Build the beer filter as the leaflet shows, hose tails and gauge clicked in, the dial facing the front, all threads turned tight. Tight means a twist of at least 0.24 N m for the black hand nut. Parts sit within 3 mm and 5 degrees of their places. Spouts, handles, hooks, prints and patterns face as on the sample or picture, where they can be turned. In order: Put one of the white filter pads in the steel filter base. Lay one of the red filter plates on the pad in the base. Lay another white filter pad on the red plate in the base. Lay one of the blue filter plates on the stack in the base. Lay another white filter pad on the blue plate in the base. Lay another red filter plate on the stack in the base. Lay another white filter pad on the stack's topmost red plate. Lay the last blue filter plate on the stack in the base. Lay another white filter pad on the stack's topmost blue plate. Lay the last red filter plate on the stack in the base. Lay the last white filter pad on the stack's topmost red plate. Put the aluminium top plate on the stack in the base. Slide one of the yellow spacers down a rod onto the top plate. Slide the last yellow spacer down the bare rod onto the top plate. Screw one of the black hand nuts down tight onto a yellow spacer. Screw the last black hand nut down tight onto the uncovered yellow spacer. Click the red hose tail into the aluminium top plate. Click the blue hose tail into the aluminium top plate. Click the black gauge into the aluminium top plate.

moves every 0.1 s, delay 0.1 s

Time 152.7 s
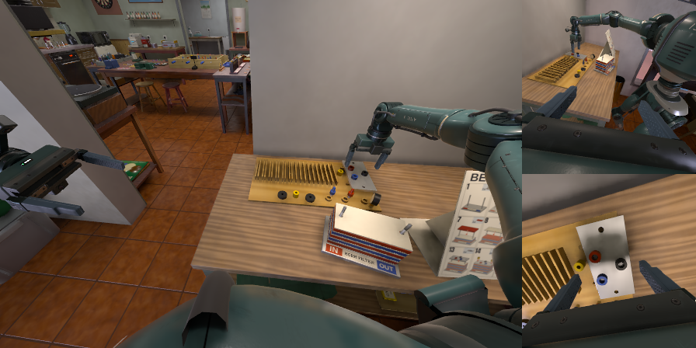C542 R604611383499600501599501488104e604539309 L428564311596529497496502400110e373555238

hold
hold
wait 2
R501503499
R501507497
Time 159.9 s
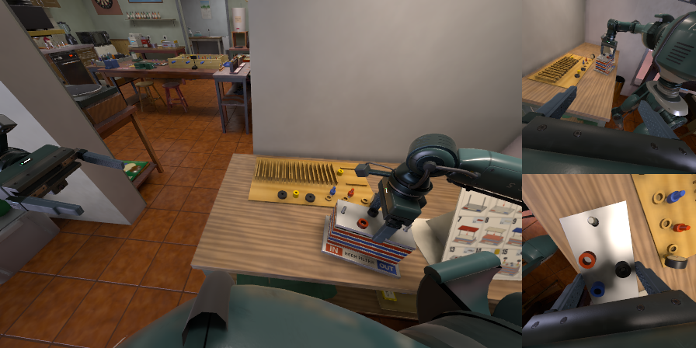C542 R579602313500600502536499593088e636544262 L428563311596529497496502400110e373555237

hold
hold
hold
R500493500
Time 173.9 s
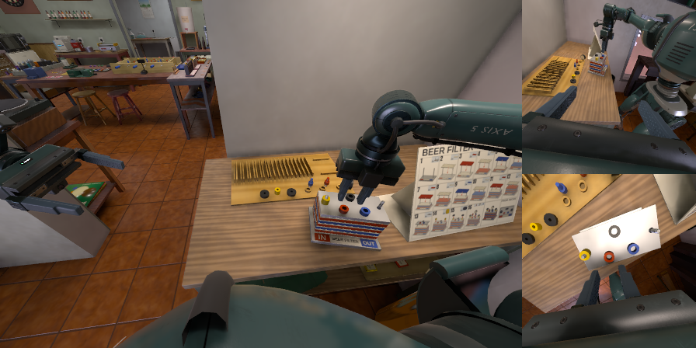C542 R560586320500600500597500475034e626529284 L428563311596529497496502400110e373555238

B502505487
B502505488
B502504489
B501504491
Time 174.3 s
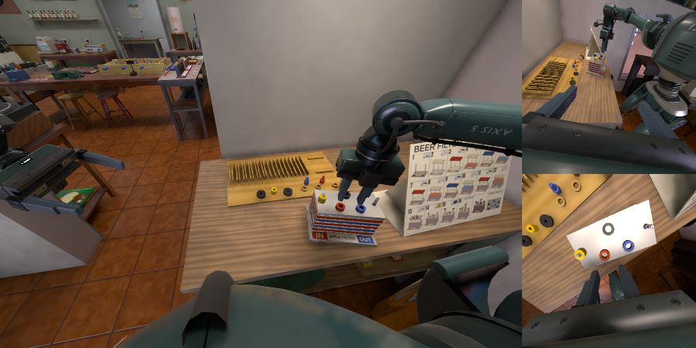C542 R560586320500600500597500475034e626529284 L428563311596529497496502400110e373555238

B501503492
B501503493
B501502494
hold
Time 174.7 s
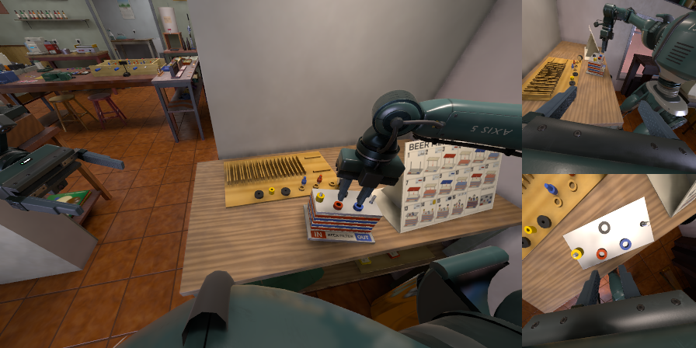C542 R560586320500600500597500475034e626529284 L428563311596529497496502400110e373555238

B500501499
hold
hold
hold
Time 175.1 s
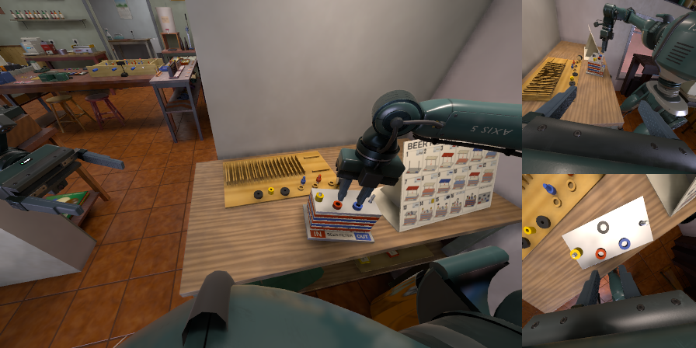C542 R560586320500600500597500475034e626529284 L428563311596529497496502400110e373555238

hold
hold
hold
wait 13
R495501505500501500500
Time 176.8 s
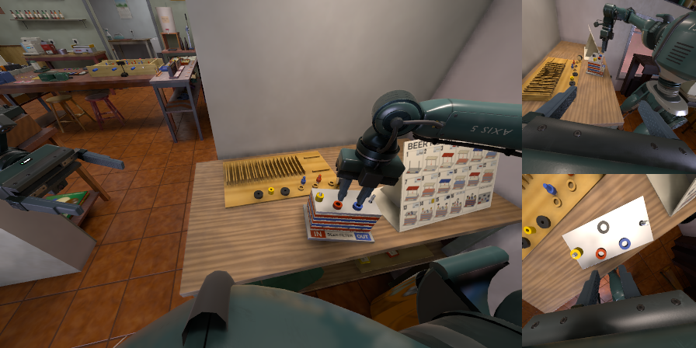C542 R560586320500600500597500475034e626529284 L428563311596529497496502400110e373555238

R488502510500502500500
R478503520500503500500
R469504528500504500500
R463505533500505500500
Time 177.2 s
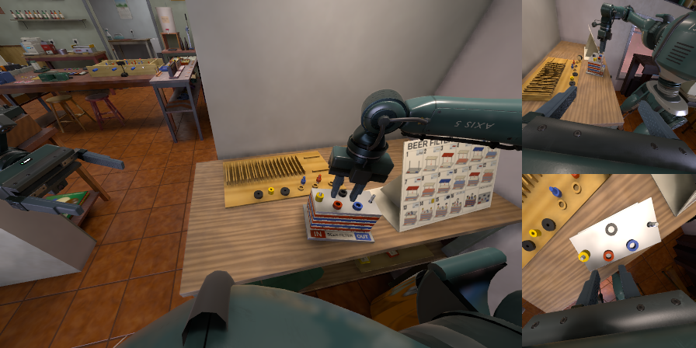C542 R555586324500600500596500473034e622526290 L428563311596529497496502400110e373555238

R460506535500506500500
R459506536501506500500e456491535
R460506536501506500500e456493530
R460506537501506500500e453496528
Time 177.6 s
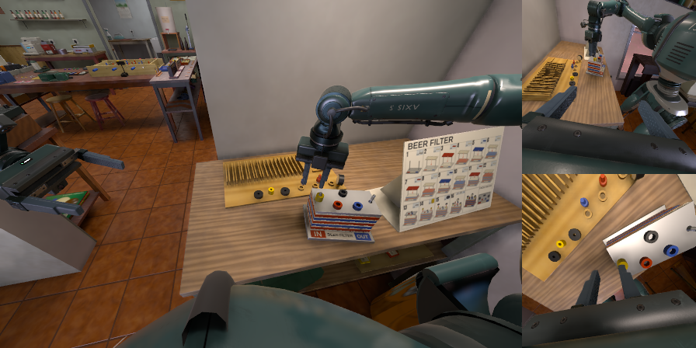C542 R539589338500600500594499465034e605521305 L428563311596529497496502400110e373555237

R460506536500506501500
R461507535501505501500
R464512532501505500500
R473522525501504500500
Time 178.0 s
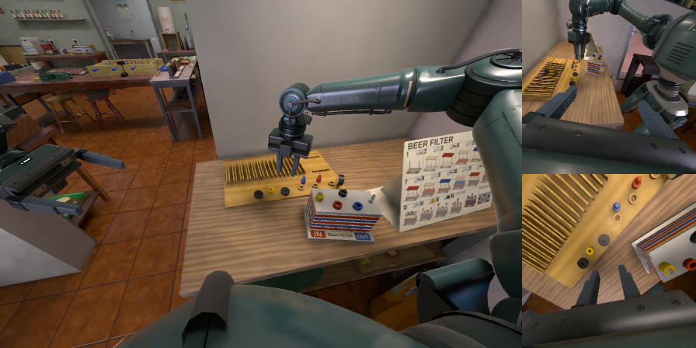C542 R523591353500600500591500458034e586521316 L428563311596529497496502400110e373555238

R483533516
R493542509
R498544503
R501535500
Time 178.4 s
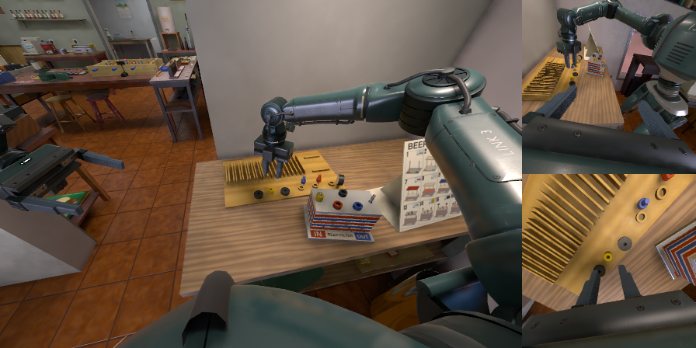C542 R514604361500600500589500455034e575529321 L428563311596529497496502400110e373555238

R501522500
R501510500
R500504500
hold
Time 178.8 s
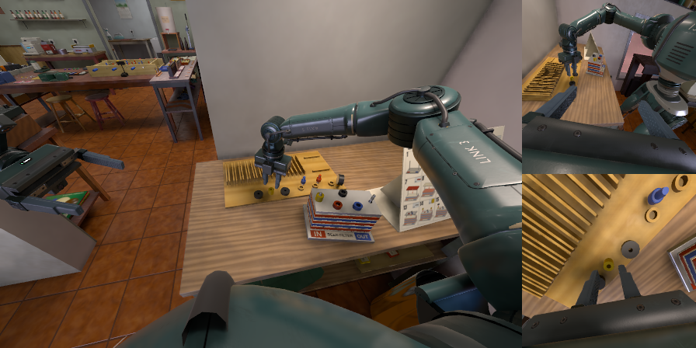C542 R514614361500600500589500455034e574534322 L428563311596529497496502400110e373555238

hold
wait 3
R500505500
R500510500
R500518500
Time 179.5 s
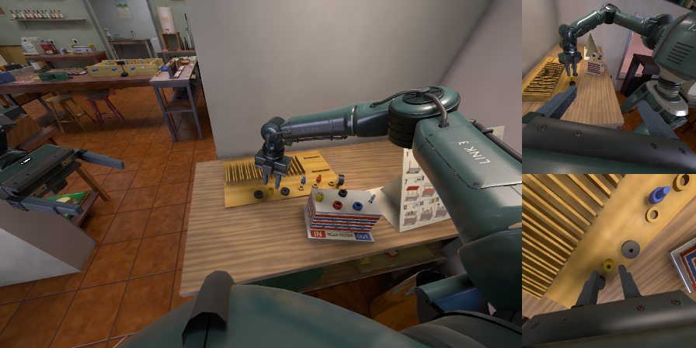C542 R514615361500600500589500455034e573534322 L428563311596529497496502400110e373555238

R500521501500501500500
R500518501
R500511500
hold
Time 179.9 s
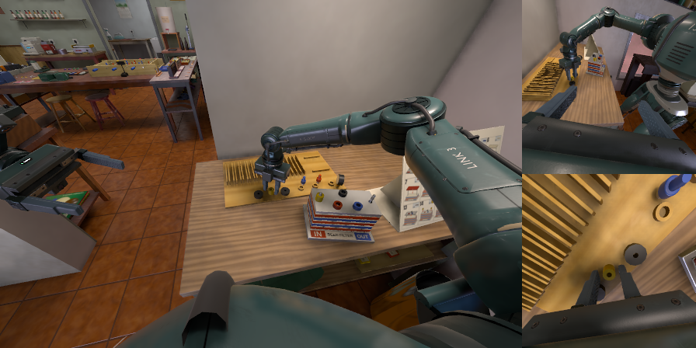C542 R514623361500600500589500454034e572539322 L428563311596529497496502400110e373555237

hold
hold
R500500501500500500481
hold
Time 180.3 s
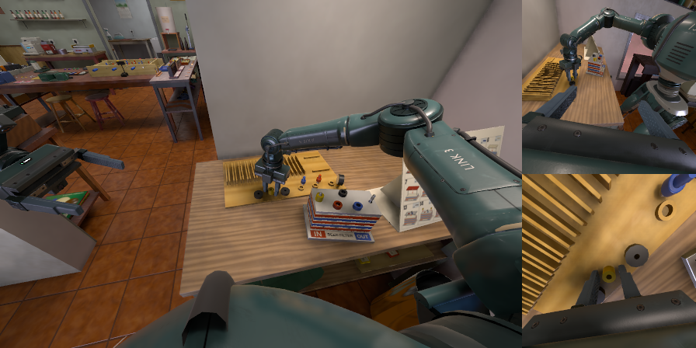C542 R514624361500600500589500454033e572539323 L428563311596529497496502400110e373555238

R500500500
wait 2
R500500500500500500493
R500496500500500500504
R500488500
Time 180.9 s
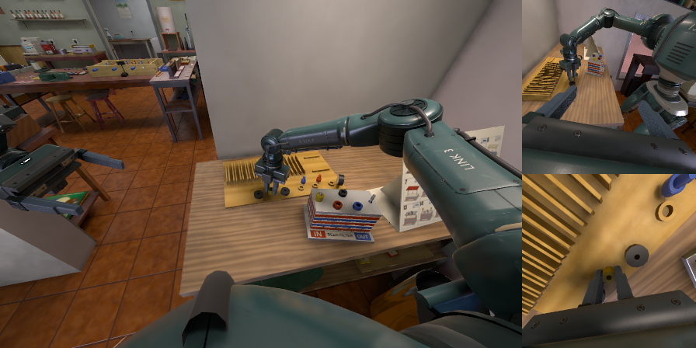C542 R514624361500600500589500454020e572539323 L428563311596529497496502400110e373555238

R500474500e503484499
R500459500e505475497
R503451499
R510452495
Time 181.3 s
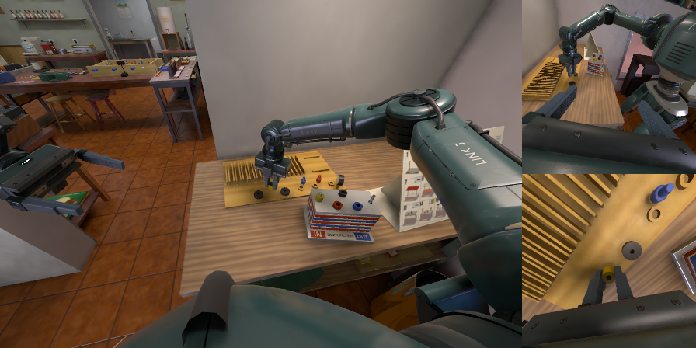C542 R514614361500600500589500454021e573533322 L428563311596529497496502400110e373555237

R522460490
R536471484
R546481480
R551485478
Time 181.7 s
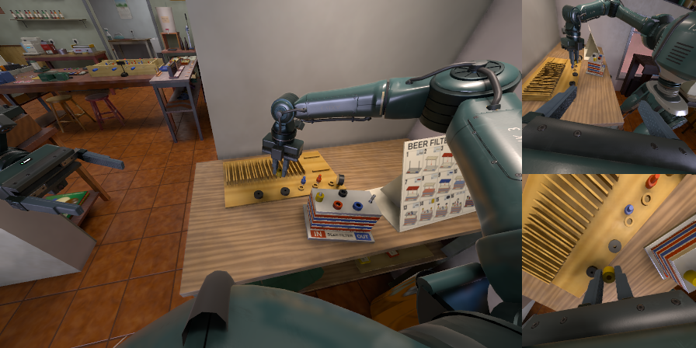C542 R523597357500600501589501454021e585524317 L428563311596529497496502400110e373555238

R552486477
R551486477
R552486477
R551486477e543505462
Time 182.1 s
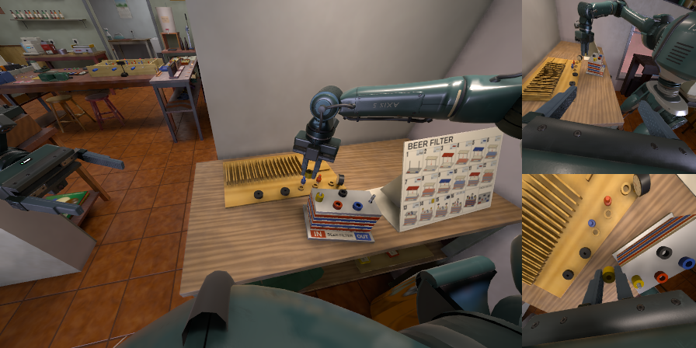C542 R544591348500600501589501454021e606523305 L428563311596529497496502400110e373555238

R552487477e540508459
R552486477e538513456
R550487478e533519457
R548488479e528521458
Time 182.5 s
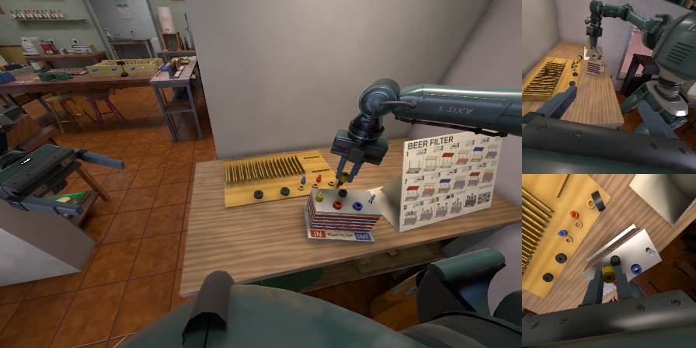C542 R566585338500600501589501454021e623526288 L428563311596529497496502400110e373555238

R541493483
R528500488500499500500
R515504494
R506505498
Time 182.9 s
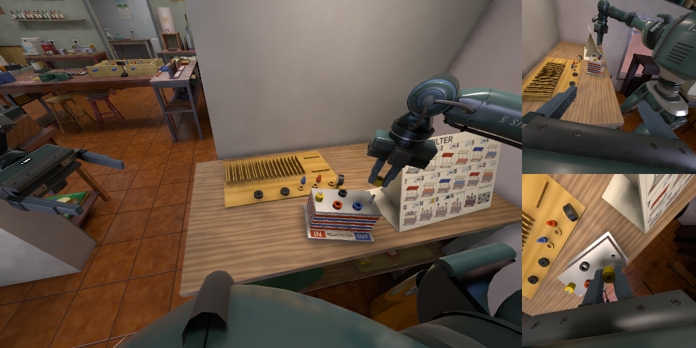C542 R582582331499600501589501454021e632535274 L428563311596529497496502400110e373555238

R502504500
hold
R500501500
hold
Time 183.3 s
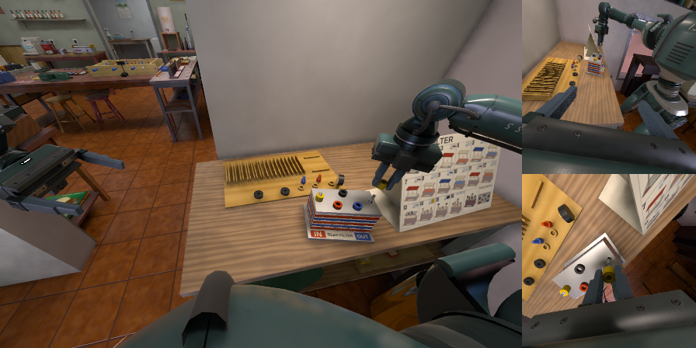C542 R584584330500600501589501455021e632536272 L428563311596529497496502400110e373555238

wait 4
R500505500
R500510500
R500516500
R500519500499501500500
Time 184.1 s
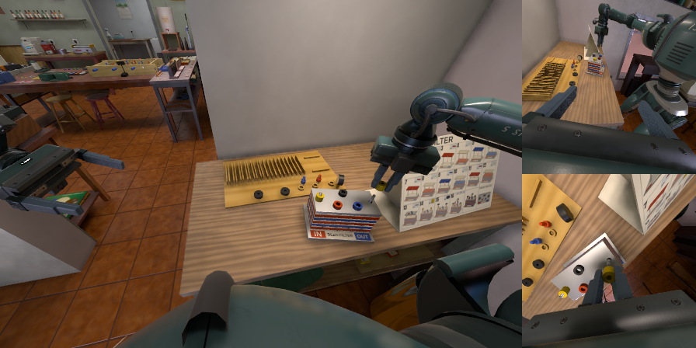C542 R584586330500600501589501455021e633537272 L428563311596529497496502400110e373555238

R500517500
R500513501500500500500
R500512500
R500513500
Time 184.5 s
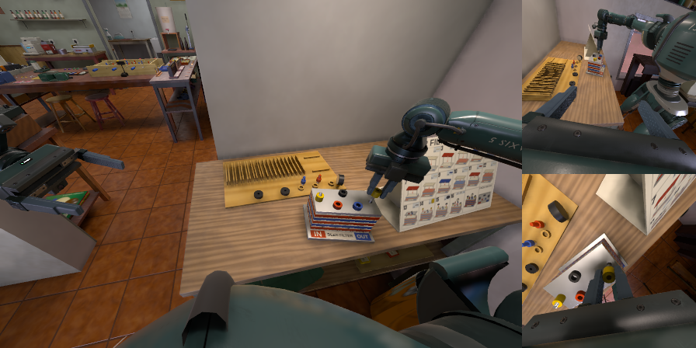C542 R584592330500600500589500454021e632537272 L428563311596529497496502400110e373555238

R500513500
R500512500
R500508500
R500505500
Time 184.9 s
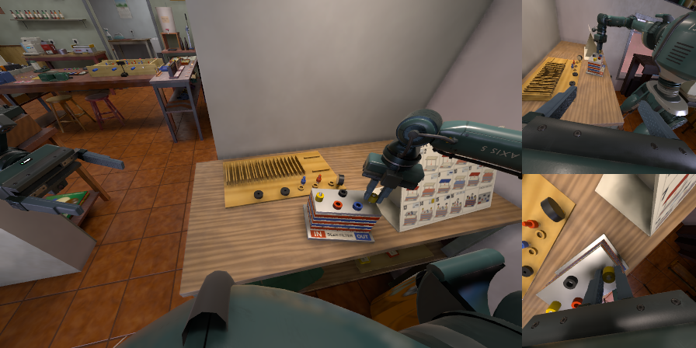C542 R584598330500600500589500454021e632538272 L428563311596529497496502400110e373555238

R500502500
hold
hold
R500500500500500500514 L507502499
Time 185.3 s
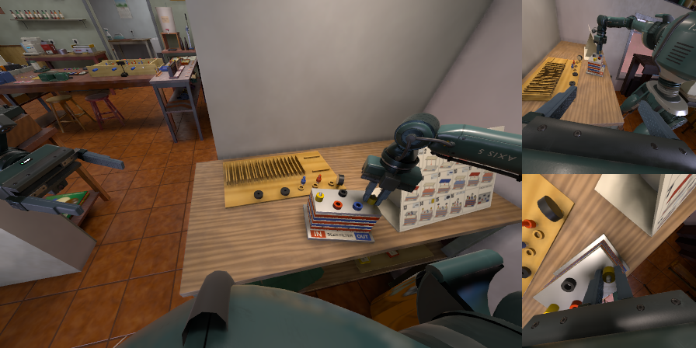C542 R584599330500600500589500454021e632538273 L428563311596529497496502400110e373555238

R500498500 L517505498
R500491500 L532511497
R499481501500500500517 L545515497
R495472502500498500500 L553517496
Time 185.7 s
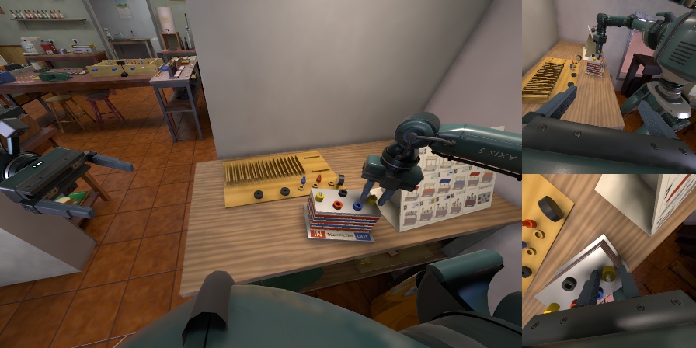C542 R584598330500600500589500454035e633538272 L435565310596529497496502400110e373556237

R489469503500494500500 L554517495
R478479507500488500500 L554518495500501500500
R469493510500484500500 L556518495e508513517
R464503512500481500500 L556518496e509512519
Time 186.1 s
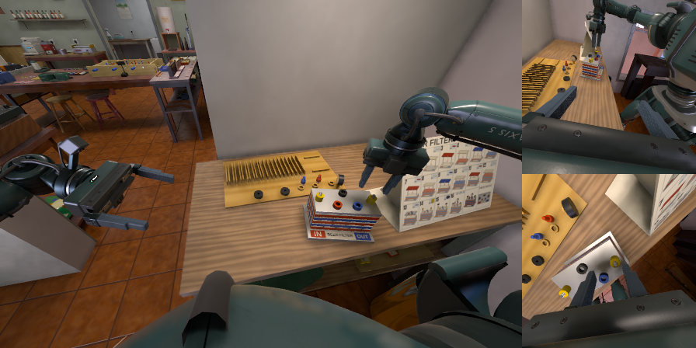C542 R579587332500600501593501462047e631535277 L457573308596529496495502400110e375561241

R462505512500480500500 L555517496
R462506512500480500500 L554517495
R461505513500480501500 L555518495
R461505513500480501500 L556519495
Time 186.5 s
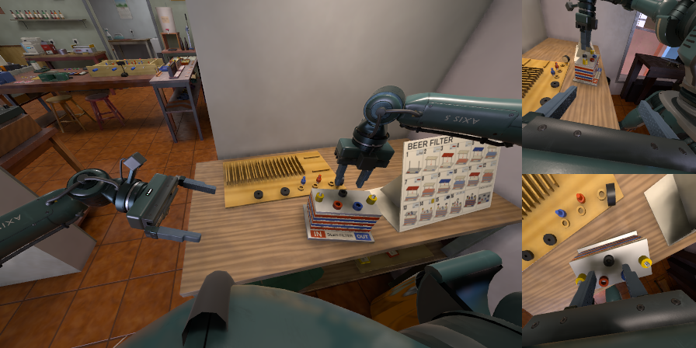C542 R564588337500600500599500489047e622528290 L480580306596529495495501400110e380567250

R462505512500480500500 L555518496
R461506512500480500500 L556518496501501500500e526512533
R462506513500480501500 L555517496
R462505513500480501500 L553518496
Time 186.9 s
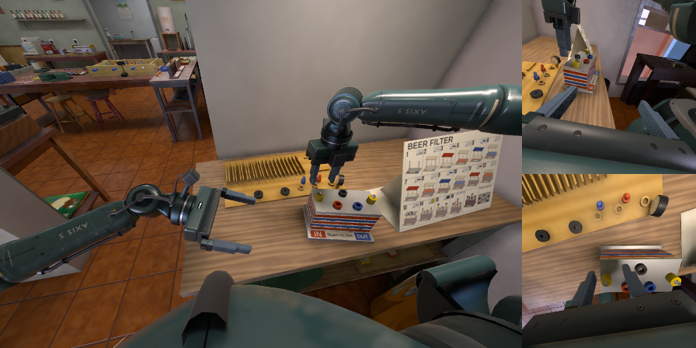C542 R547591342500600500598500519047e610525303 L504587303596528495494502400110e390574263

R462504513501480500500 L549516496
R461505513501480500500 L537513498
R461506513500480501500e464499519 L523508499
R462506512500480501500 L511505500
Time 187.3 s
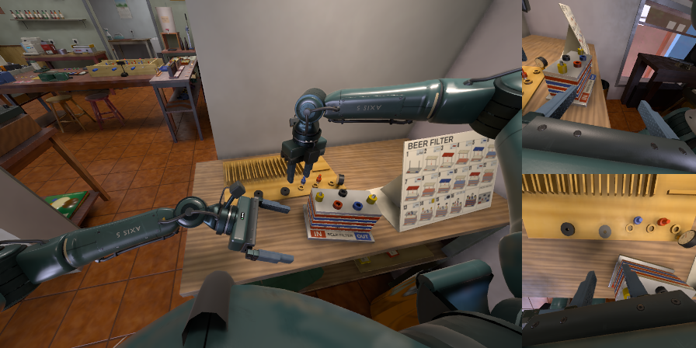C542 R531593347500600500589500546047e596525312 L524593301596528494493502400110e402577274

R462505512501480500500
R462505512501480500500
R462506513500480500500
R466511511500482501500
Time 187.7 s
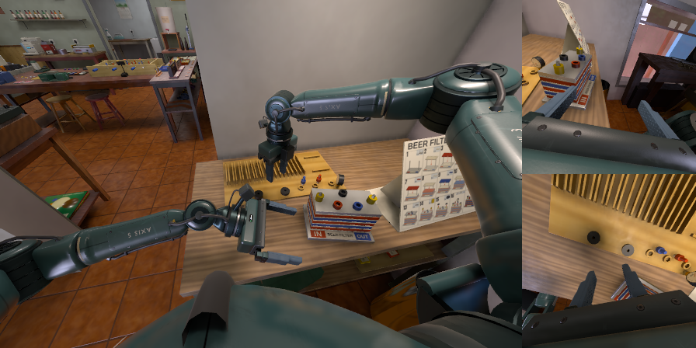C542 R515595352500600500571500570047e581526319 L527595301596529495494502400110e404578275

R471518509500485501500
R482532506501490500500 L501500500
R492542503
R498539501500499500500
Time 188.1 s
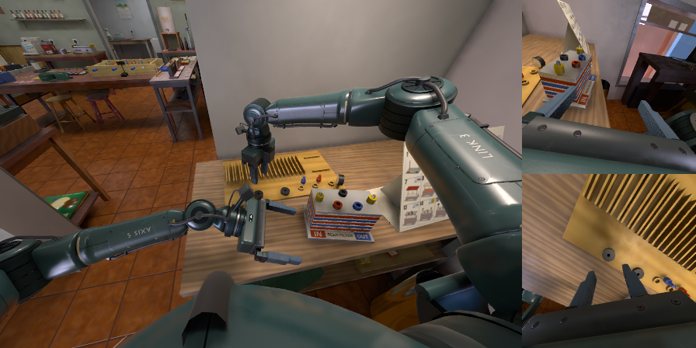C542 R503603356500600500554500584047e568532322 L527595301596529495494502400110e404578275

R500528500
R500514500
hold
R500500500
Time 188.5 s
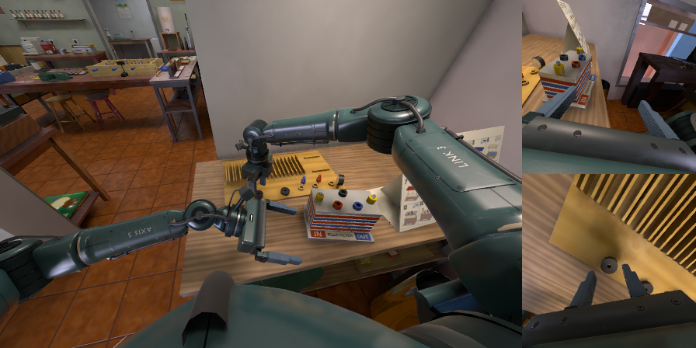C542 R502615356501600500554500584047e566538323 L527595301596529495494502400110e405578275

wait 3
R500500500
hold
hold
R500505500
R500510500
R500516500500501500500
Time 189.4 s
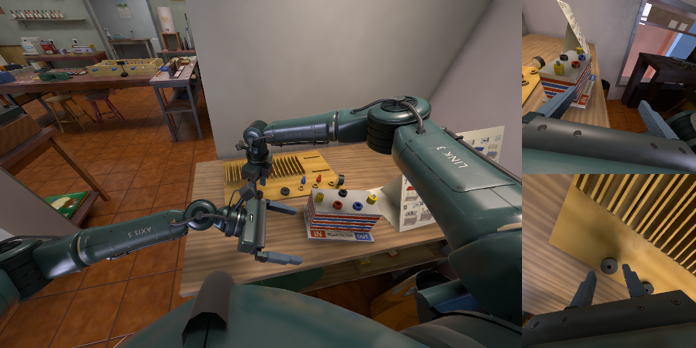C542 R502616356500600500554500584047e566539323 L527595301596529495494502400110e404578275

R500518500
R500516500
R500510501
R501504501
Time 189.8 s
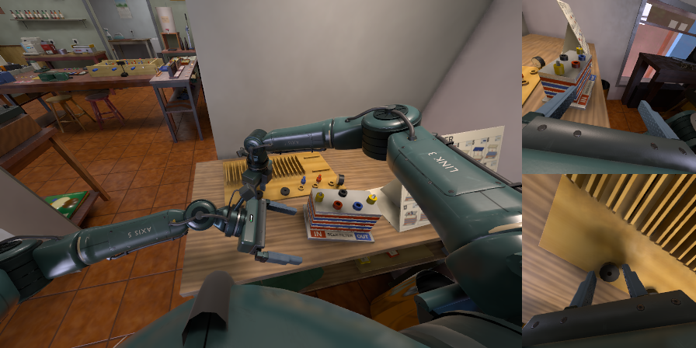C542 R502623356500600500555500584047e565542323 L527595301596529495494502400110e404578275

hold
hold
R500500499500500500478
hold
